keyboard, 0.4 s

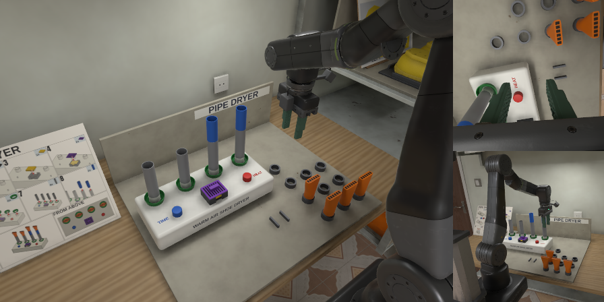R 183 482 683, 0 100 0, 46 0 -89, 45. Base. Camera 743, 0 63 77, 100 0 0

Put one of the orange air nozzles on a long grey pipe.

> d60 f65 s30 q4
